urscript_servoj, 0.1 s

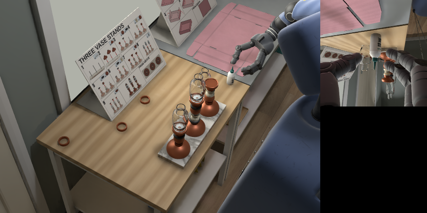R joints 93 75 -129 82 -28 62 -58, 665 -564 80, 9 86 -50, -99 11 1, 50, tips 0 -37 176, 15 36 178, -15 36 178. Torso joints 772. Base. Camera -178 660 1399, 50 -45 -74, -66 -75 1
servoj([1.6277, 1.3146, -2.2490, 1.4270, -0.4841, 1.0801, -1.0177])
rq_move(171)
set_thumb([0.000, -0.037, 0.176])
set_index([0.015, 0.036, 0.178])
set_middle([-0.015, 0.036, 0.178])
set_torso([0.772])
set_base([0.000, 0.000, 0.0000])

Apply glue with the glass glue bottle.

servoj([1.6155, 1.3118, -2.2426, 1.4298, -0.4730, 1.0740, -1.0108])
rq_move(174)
set_thumb([0.000, -0.035, 0.176])
set_index([0.015, 0.034, 0.178])
set_middle([-0.015, 0.034, 0.178])
set_base([0.000, 0.000, 0.0001])
